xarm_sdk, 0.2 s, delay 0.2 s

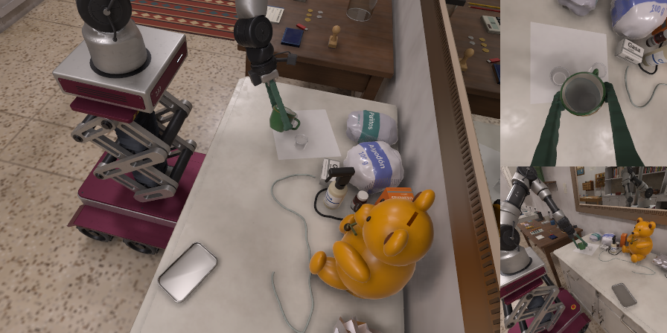R 519 -4 69, 42 -15 -90, 46 -81 35, 73. Camera 564 -685 741, -11 58 -80, 97 24 4
arm.set_servo_cartesian([518.6, -4.0, 68.8, 158.5, -15.9, 35.9])
arm.set_gripper_position(644)

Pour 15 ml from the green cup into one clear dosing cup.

arm.set_servo_cartesian([520.1, -0.5, 62.6, 157.8, -14.8, 36.0])
arm.set_gripper_position(496)
